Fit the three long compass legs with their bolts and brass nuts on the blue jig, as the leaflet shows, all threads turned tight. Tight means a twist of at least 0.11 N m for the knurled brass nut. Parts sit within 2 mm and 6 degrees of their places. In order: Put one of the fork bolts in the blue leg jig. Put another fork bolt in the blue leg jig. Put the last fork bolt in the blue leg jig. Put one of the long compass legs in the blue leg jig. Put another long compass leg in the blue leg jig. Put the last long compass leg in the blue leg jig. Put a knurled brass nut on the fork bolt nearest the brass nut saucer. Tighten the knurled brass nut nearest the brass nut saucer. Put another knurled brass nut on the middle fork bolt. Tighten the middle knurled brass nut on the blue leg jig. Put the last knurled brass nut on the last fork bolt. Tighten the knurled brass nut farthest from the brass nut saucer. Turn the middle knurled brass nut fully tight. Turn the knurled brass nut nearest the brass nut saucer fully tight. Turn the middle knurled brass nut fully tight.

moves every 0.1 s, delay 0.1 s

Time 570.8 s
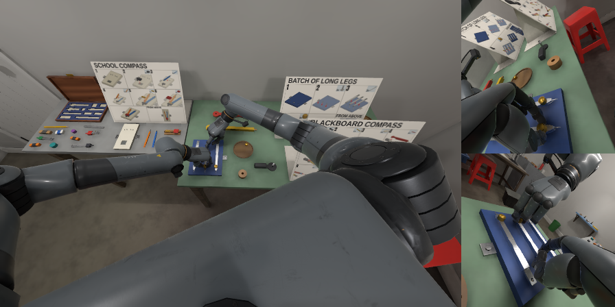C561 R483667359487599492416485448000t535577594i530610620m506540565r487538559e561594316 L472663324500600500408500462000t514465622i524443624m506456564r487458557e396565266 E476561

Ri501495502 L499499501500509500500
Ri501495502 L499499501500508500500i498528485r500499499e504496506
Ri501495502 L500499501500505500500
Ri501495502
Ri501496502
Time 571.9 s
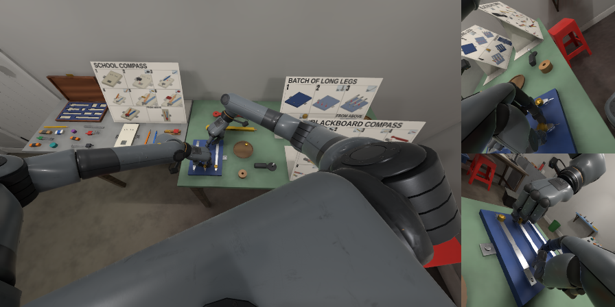C561 R482667359487599492416485448000t535577594i530610620m506540565r487538559e561594316 L472663324500600500402500479000t515465622i524443624m506455564r486457556e398564269 E476561

Ri501496502 L500500501500509500500
Ri501496502 L500500500500508500500
Ri501497501 L499500500500505501500
Ri501497501
Ri501497501 L499500500500501500500
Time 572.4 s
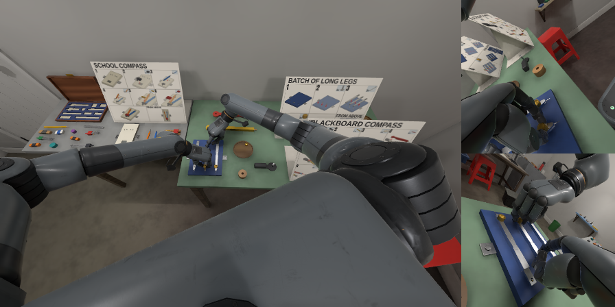C561 R482667359487599492416485448000t535577594i530610621m506540565r487538559e561594316 L472663324500600500400500491000t517466623i524443624m506455564r486457556e399566269 E476561

Ri501497501
Ri501496501
Ri501496501
Ri501496501 L500500500500502500500
Ri501496501 L500500500500505500500
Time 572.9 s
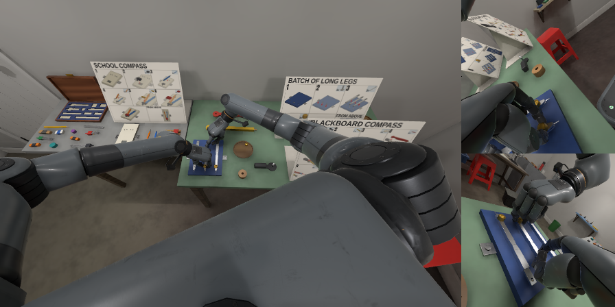C561 R482667359487599492416485448000t535577594i530610620m506540565r487538559e561594316 L472663324500600500400500493000t517466623i524443624m506455564r486457556e399566269 E476561

Ri501496501 L500500500500507500500e504500504
Ri501496502 L500500500500508500500
Ri501496502 L499499500500509500500
Ri501496502 L499499500499508500500
Ri501496502 L500500500499505500500
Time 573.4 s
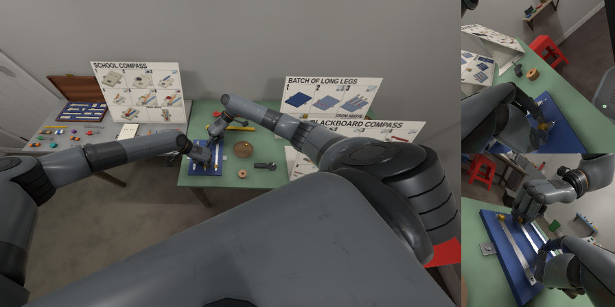C561 R482667359487599492416485448000t535577594i530610621m506540565r487538559e561594316 L472663324500600500400500508000t517466623i524443625m506455564r486457556e401567270 E476561

Ri501496502 L500500500500502500500
Ri501496501 Lt506473488
Ri501497501
Ri501496501
Ri501496501
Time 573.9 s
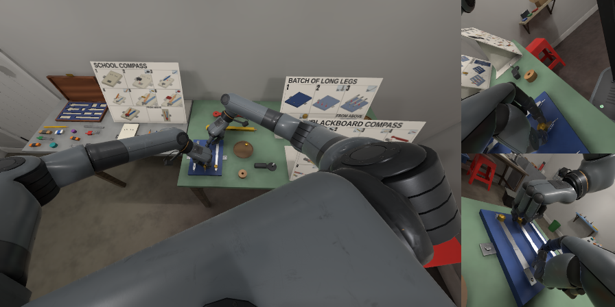C561 R482667359487599492416485448000t535577594i530610621m506540565r487538559e561594316 L473663324500600500400500510000t516466623i524443624m506455564r486457556e402568271 E476561

Ri501496501
Ri501496501 L499499500
Ri501496502
Ri501496502 L499500501
Ri501496502
Ri501496502
Ri501496501
Ri501496501 L499499500500502501500
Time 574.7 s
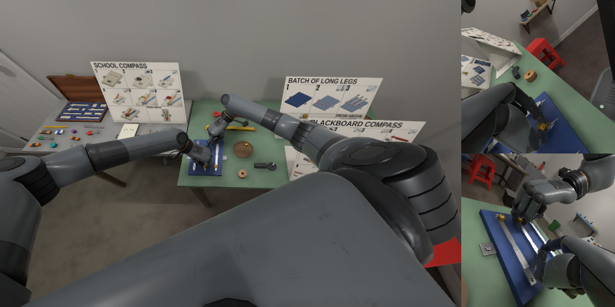C561 R482666359487599492416485448000t535577594i530610621m506540565r487538559e561594316 L473663324501600500400501510000t516465623i524443624m506455564r486457556e402568271 E476561

Ri501496501 L499499500500503501500
Ri501496501 L499500501500504500500
Ri501496502 L499500500500505500500
Ri501496502 L499500500500504500500
Ri501496502 L499500501500503500500
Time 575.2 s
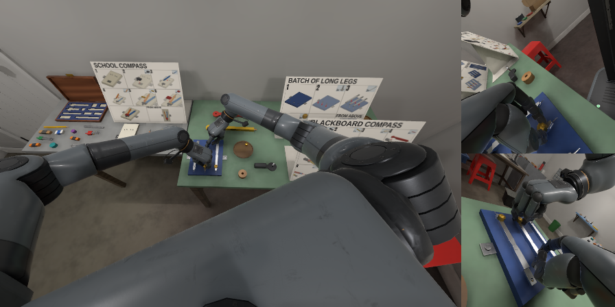C561 R482667359487599492416485448000t535577594i530610621m506540565r487538559e561594316 L472663324500600500401500516000t516465623i524443624m506455564r486457556e403568271 E476561

Ri501495501
Ri501496501
Ri501496501
Ri501496502
Ri501496502 Lt506482493i499520491
Ri501496502 Lt501496499i499505499
Ri501495501 Lt500501500i500499500
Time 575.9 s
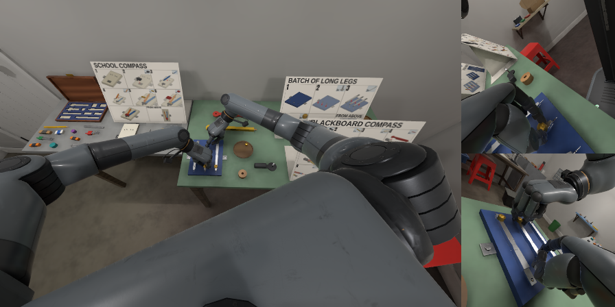C561 R482666359487599492416485448000t535577594i530610621m506540565r487538559e561594316 L472663324500600500402500518001t516466623i524442625m506455564r486457556e403568271 E476561

Ri501496501 Lt500501500i500499500
Ri501496501 L499500500t500502500i500499499
Ri501496501 Lt500503500i500499499
Ri501496502 Lt500504500i500497499m500501503r500501502
Ri501496502 Lt501504501i500496500m500500506r500502506
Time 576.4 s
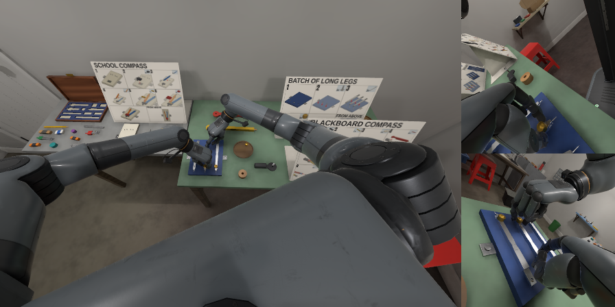C561 R482667359487599492416485448000t535577594i530610620m506540565r487538559e561594316 L472663324500600500402500518005t515469623i525438625m506455564r486457556e403568271 E476561

Ri501496502 L500500500500497500500m500500506r500503507
Ri501496501 L500500501500488500500i500499500m500500506r500501506
Ri501496501 L500500501500480500500m500500505r500500504e490489496
Ri501496501 L499500501500476500500m500500504r500500503
Ri501496502 L499500501500476500500e492479501
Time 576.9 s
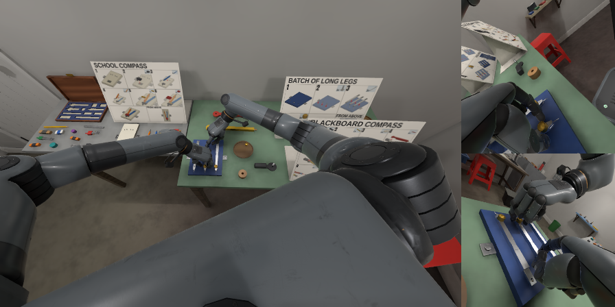C561 R482667359487599492416485448000t535577594i530610620m506540565r487538559e561594316 L472663324500600500400500497010t516472624i525435624m506456573r487460565e401566270 E476561

Ri501496502 L499500501500476500500
Ri501496502 L499500501501477500500e492491495
Ri501496501 L500500499500478499500e486517479
Ri501496501 L501501497500479499500
Ri501495501 L498501499500478500500
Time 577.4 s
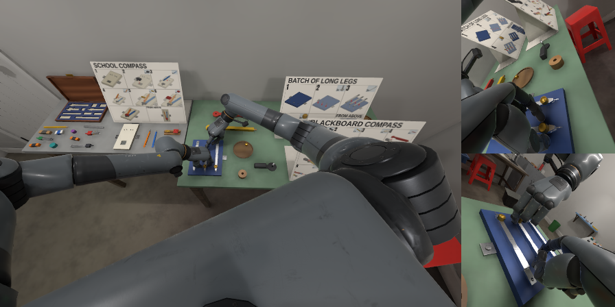C561 R482666359487599492416485448000t535577594i530610621m506540565r487538559e561594315 L472663324500600499410500456010t516472624i525435624m506456575r487460566e396562267 E476561

Ri501496502 L498501500501478500500
Ri501496502 L499500500501477500500
Ri501496502 L499500500500477501500
Ri501496501 L498501501500485501500
Ri501496501 L499501501501494500500
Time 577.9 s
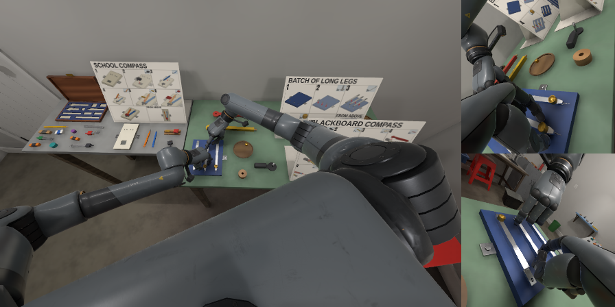C561 R482666359487599492416485448000t535577594i530610621m506540565r487538559e561594316 L472662324500600499435499424010t516472624i525435624m506456575r487460566e393582250 E476561

Ri501496501
Ri501496501
Ri501496501 Lt500496500i500501501
Ri501496502 Lt501494500i500503501
Ri501496502 L501500500i499504500
Ri501496502 Lt500495500i499507500
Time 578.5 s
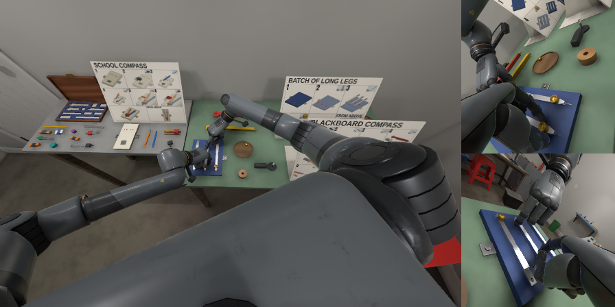C561 R482666359487599492416485448000t535577594i530610620m506540565r487538559e561594316 L472662324500600500436500423005t517468624i525437625m506456575r487460566e394584247 E476561

Ri501496502 Lt500500499i499506500
Ri501496501 Lt500498499i500503499
Ri501496501 L500501500500501500500t502487496i499511495m500500499r500500499
Ri501496501 L500501500500508500500t503475492i498521490m500500497r500500497
Ri501496502 L501500500500516500500t503479493i498518492
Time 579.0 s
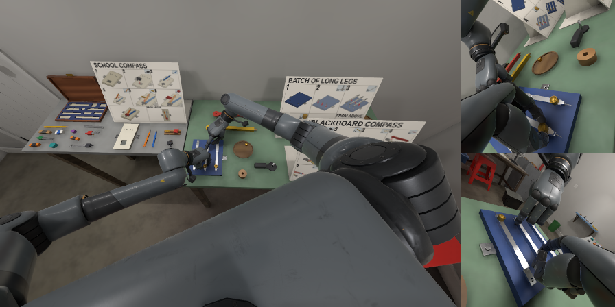C561 R482666359487599492416485448000t535577594i530610620m506540565r487538559e561594316 L472663324500600500435500424001t515467623i525442625m506456574r487460566e394583249 E476561

Ri501496502 L501499501499521500500t504486496i499513495m500500497r500500497
Ri501496501 L502499501499523500500t505484494i499516493m500500497r500500497
Ri501496501 L502499502500522500500t505480493i498519492m500500497r500500497
R501503500i501496501 L502499501500519500500t505477491i498521490m500500497r500500497
Ri501496501 L501499501500512500500t505474489i498523488m500500497r500500497
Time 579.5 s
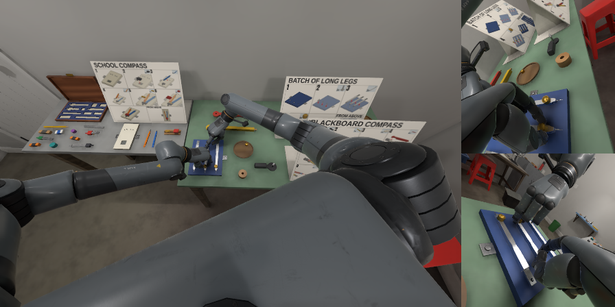C561 R483666359487599492416485448000t535577594i530610620m506540565r487538559e561594316 L472663324500600501411500454000t515466623i524443624m506456569r487460561e395564265 E476561

Ri501496502 Lt506471487i498526486m500500497e506484513
Ri501496502 Lt507470487i498527486m500500497r500499498
Ri501496502 Lm500500497
Ri501496501 Lm500499498r500499499
Ri501496501 L501499501499502500500
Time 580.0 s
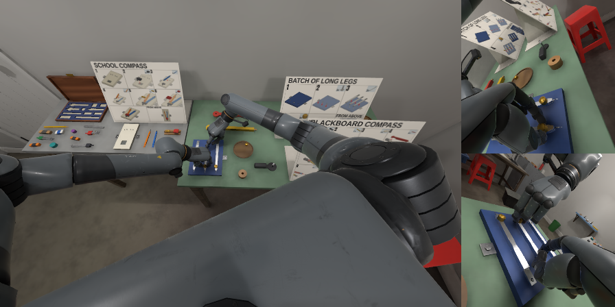C561 R483666359487599492416485448000t535577594i530610621m506540565r487538559e561594316 L472663324500600500408500460000t514465623i524443624m506456565r487459558e397561268 E476561

Ri501496501 L501499501500504500500r500499499
Ri501496502 L501499502500506500500e506490509
Ri501496502 L501499501500506500500
Ri501496502 L501499501500506500500
Ri501496501 L501499501500505500500
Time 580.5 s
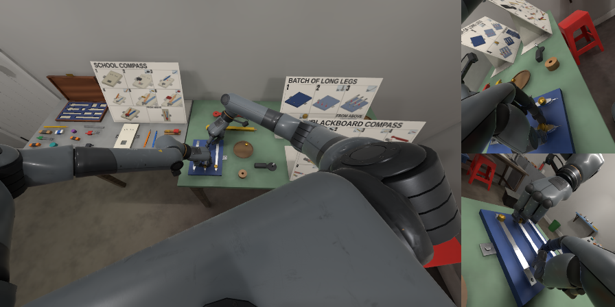C561 R483666359487599492416485448000t535577594i530610621m506540565r487538559e561594316 L472663324500600500406500467000t515465623i524443624m506455564r487458557e399557272 E476561

Ri501496501 Le503499503
Ri501496501
Ri501496501 L501499501500501500500
Ri501496502 Lt509470486r500499500
Ri501496502
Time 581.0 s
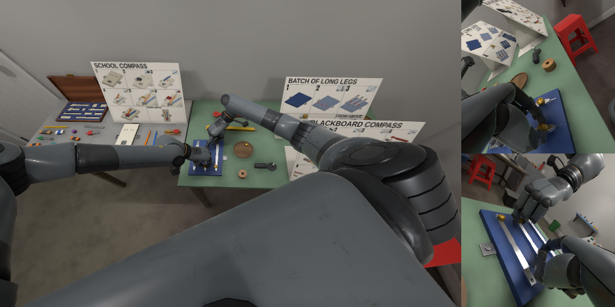C561 R483667359487599492416485448000t535577594i530610620m506540565r487538559e561594316 L472663324500600500404500471000t514465623i524443624m506455564r487458556e400557273 E476561

Ri501496502
Ri501496501 L501499501500505500500
Ri501496501 L501499501499512500500
Ri501496501 L501500501499516500500
Ri501496501 L501500500500518500500
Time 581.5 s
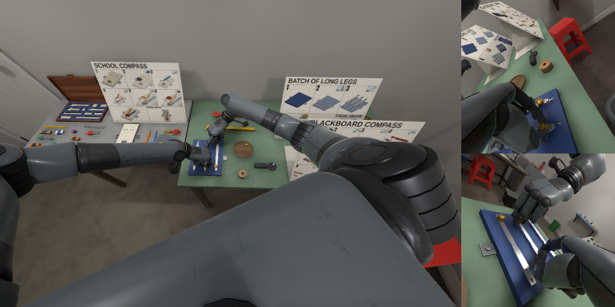C561 R483667359487599492416485448000t535577594i530610621m506540565r487538559e561594316 L472663324500600500402500480000t516465623i524442625m506455564r486457556e400559272 E476561

Ri501496502 L501499500500517500500
Ri501496502 L502499500499514500500
Ri501496502 L501500500499508500500t506473489i498526487
Ri501496501 Lt506472488i498527486
Ri501496501 L501499499500501500500t506470487i498528485
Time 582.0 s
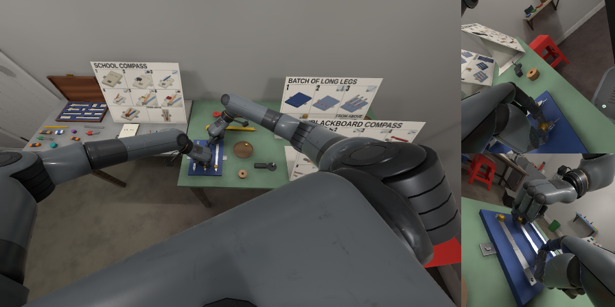C561 R483667359487599492416485448000t535577594i530610621m506540565r487538559e561594315 L473663324500600500400500505000t517465623i524442625m506455564r486457556e402565272 E476561

Ri501496501 Lt506470486
Ri501496502
Ri501496502
Ri501495502 L501500500500502500500
Ri501495501 L501500500500504500500
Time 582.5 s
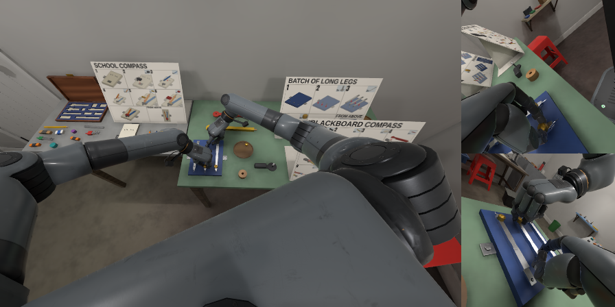C561 R483667359487599492416485448000t535577594i530610621m506540565r487538559e561594316 L473663324500600500400500507000t516465623i524442625m506455564r486457556e402565272 E476561

Ri501496501 L501499500500505500500
Ri501496501 L501499500500506500500
Ri501496502 L501500500500506500500
Ri501496502 L501500500500505500500
Ri501496502 L501499500500503500500
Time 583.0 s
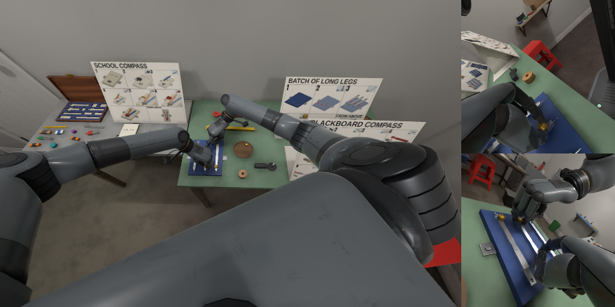C561 R483667359487599492416485448000t535577594i530610621m506540565r487538559e561594316 L473663324500600500401500516000t516465623i524442625m506455564r486457556e404567272 E476561

Ri501496502
Ri501496501
Ri501496501
Ri501496501 L501500500500501500500
Ri501496501 L501500500500503500500
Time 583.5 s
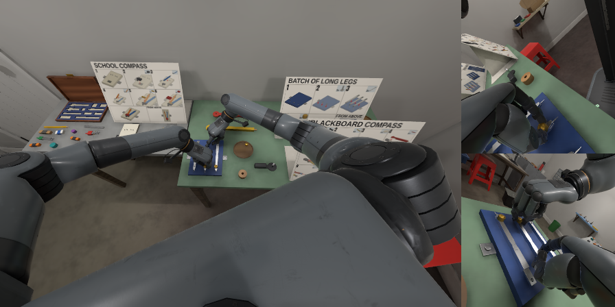C561 R483667359487599492416485448000t535577594i530610621m506540565r487538559e561594316 L473663324500600500402500518000t516465623i524442625m506455564r486457556e404567273 E476561

Ri501496502 L501499500499504500500e504498504
Ri501496502 L501499500499505500500
Ri501496502 L501500500500506500500
Ri501496501 L501500500500506500500
Ri501496501 L501499500500505500500
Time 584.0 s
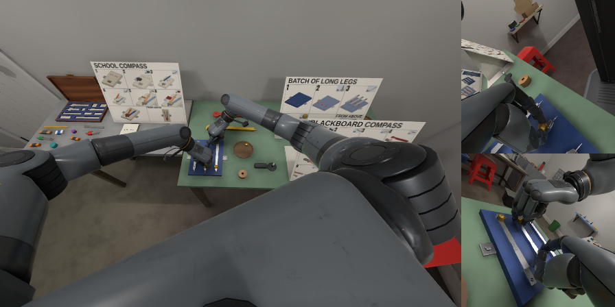C561 R483667359487599492416485448000t535577594i530610621m506540565r487538559e561594315 L473663324500600500403500525000t516465623i524442625m506455564r486457556e405567274 E476561

Ri501496501
Ri501496501
Ri501496502 L500500500500501500500
Ri501496502
Ri501496502
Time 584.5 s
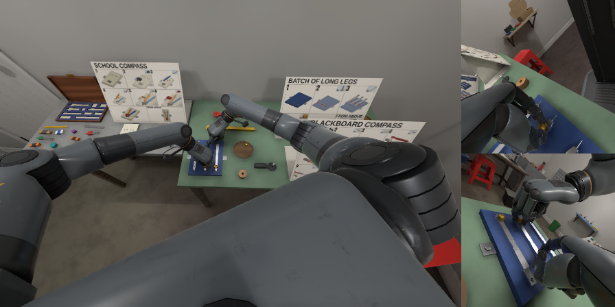C561 R483667359487599492416485448000t535577594i530610621m506540565r487538559e561594316 L473663324501600500405500530000t516465623i524442625m506455564r486457556e406568274 E476561

Ri501495501 Lt506477491i498522490
Ri501496501 Lt502492498i499508497
Ri501496501 Lt500501500i500499500
Ri501496502 Li500499500
Ri501496502 Lt500501500i500498500
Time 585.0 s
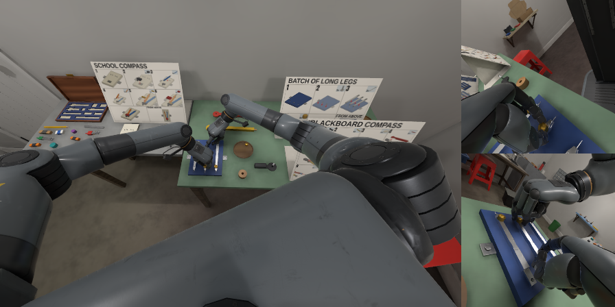C561 R483667359487599492416485448000t535577594i530610620m506540565r487538559e561594316 L473663324500600500405500530004t516468624i525440625m506455564r486457556e406568274 E476561

Ri501495502 Lt500501500i500498500
Ri501495502 Lt500505500i500495500m500500502r500501502
Ri501495501 L500500500i500496500m500501505r500501505
Ri501495501 Lm500502507r500501505
Ri501496501 Lt500501500m500501507r500501505
Ri501495502 Lm500500506r500501505
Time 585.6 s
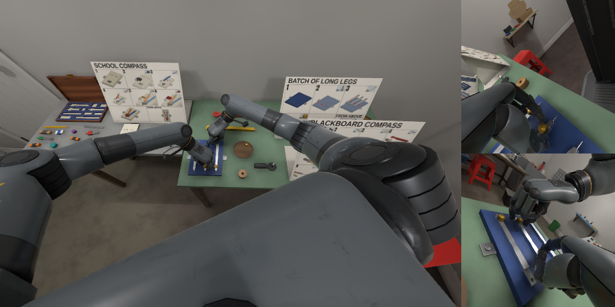C561 R482667359487599492416485448000t535577594i530610620m506540565r487538559e561594316 L473663324500600500405500530010t516473624i525436625m506457570r487458561e406567274 E476561

Ri501495502 Lt501499500r500501504
Ri501495502 Lr500501503
Ri501495502 Lm500500501
Ri501496502
Ri501496502 L500500500500498500500
Ri501496502 L500500501500490500500
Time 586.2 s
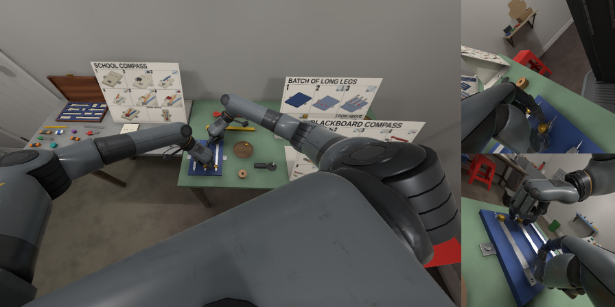C561 R482667359487599492416485448000t535577594i530610621m506540565r487538559e561594316 L473663324500600500405500530009t517472624i525435625m506456575r487460566e406567274 E476561

Ri501495502 L499501501500480500500
Ri501496501 L497501501500469501500e483484493
Ri501496501 L498500501501463501500e487469501
Ri501496501 L499499501501470499500e496465508
Ri501496501 L500499501501480499500
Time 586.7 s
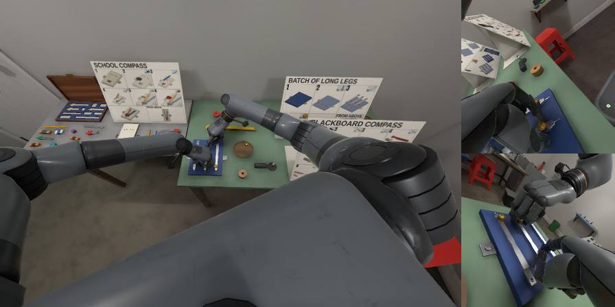C561 R483666359487599492416485448000t535577594i530610621m506540565r487538559e562594316 L472663324499600500402499482009t517472624i525435625m506456575r487460567e401556274 E476561

Ri501496501 L501500500500486499500e503483506
Ri501496502 L501500499499488499500e488513486
Ri501495502 L499501498500488500500
Ri501495502 L497501499501487500500
Ri501495502 L498500500501486500500
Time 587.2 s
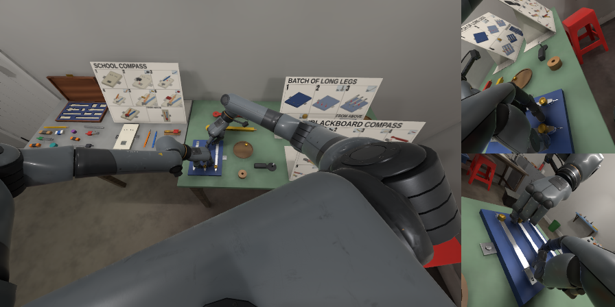C561 R482667359487599492416485448000t535577594i530611620m506540565r487538559e561594315 L472663324500600499408499460009t517472624i525435625m506456575r487460567e398558270 E476561

Ri501496502 L499500501500482500500
Ri501496502 L499500502500480500500
Ri501495501 L499501501501487500500
Ri501496501
Ri501496501
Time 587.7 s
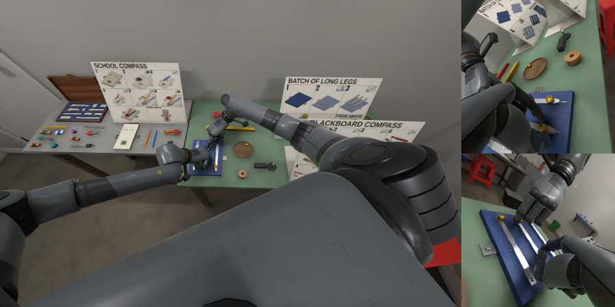C561 R482667359487599492416485448000t535577594i529610621m506540565r487538559e561594316 L472663324500600500424500435009t517472624i525435625m506456575r487460567e393575255 E476561

Ri501496501
Ri501496501
Ri501496502
Ri501495502
Ri501496502
Ri501496502
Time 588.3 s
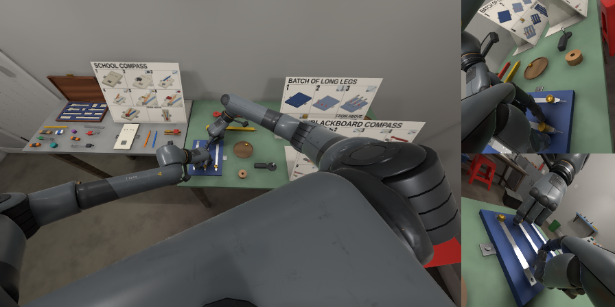C561 R482667359487599492416485448000t535577594i530610621m506540565r487538559e561594316 L472663324500600500424500435009t517472624i525435625m506456575r487460567e393576255 E476561

Ri501496502
Ri501496501 L500500500
Ri501497501 Lt500499500i500501500
Ri501496501 Lt500495500i500505500
Ri501496501 L500500499t500495500
Ri501496501 Lt500495500i500505500
Ri501496501 Lt500500499i500506500
Ri501496502 Lt501493498i500508497
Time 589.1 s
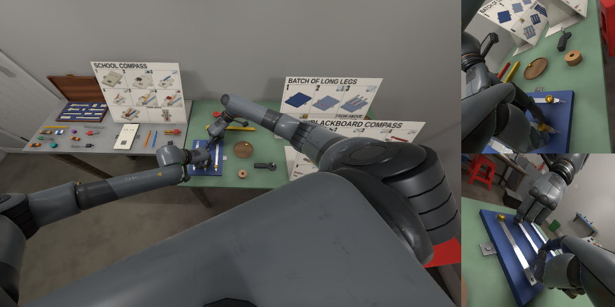C561 R483667359487599492416485448000t535577594i530610620m506540565r487538559e561594316 L472663324500600500424500435003t517468624i525440626m506456575r487460567e393576255 E476561

Ri501495502 Lt502481494i498518492m500500497r500500497
Ri501495502 L500501500500502500500t503478492i499520490
Ri501495502 L500500500500507500500t502487496i499512495m500500497r500500497
Ri501495502 L500500501500511500500t504487496m500500497r500500497
Ri501496502 L501500501500513500500i499513495m500500497r500500497
Ri501496501 L501500501499513500500t504485495i499515494m500500497r500500497
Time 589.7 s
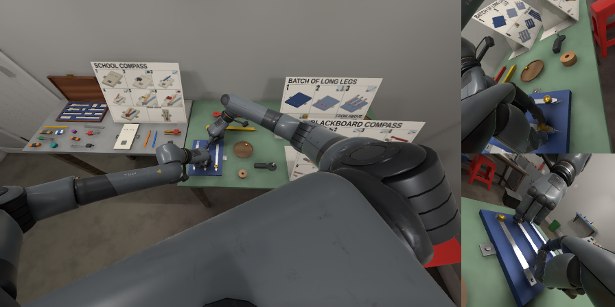C561 R483667359487599492416485448000t535577594i529610621m506540565r487538559e561594316 L472663324500600501417500444000t516466623i525442624m506456570r487460562e394569261 E476561

Ri501496501 L501500500499512500500t504482493i499518492m500500497r500500497
Ri501496501 L501500501500508500500t503481493m500500497
Ri501496501 Lt503478491i498521490m500500497r500499498
Ri501496502 L500499500t503475490i498523489m500500497r500499498
Ri501496502 Lt504472488i498526487m500499498
